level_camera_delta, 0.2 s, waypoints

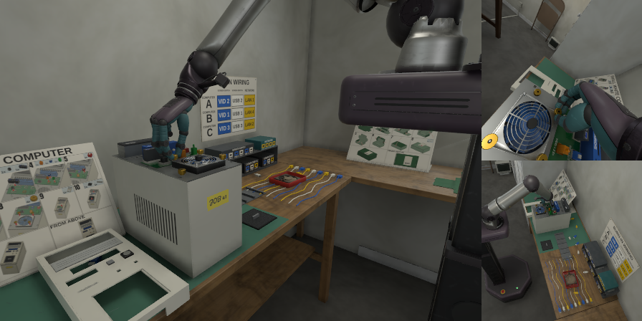R -163 148 612, 0 100 0, -67 0 -74, 8, tips 14 35 124, 24 59 125, 6 56 124, -10 41 58, -21 41 52. Base. Camera 422, 0 26 97, 100 0 0

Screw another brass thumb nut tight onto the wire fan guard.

R502500499500573499492t503513496i499496499m500499499r500500500l501500500 B500500500
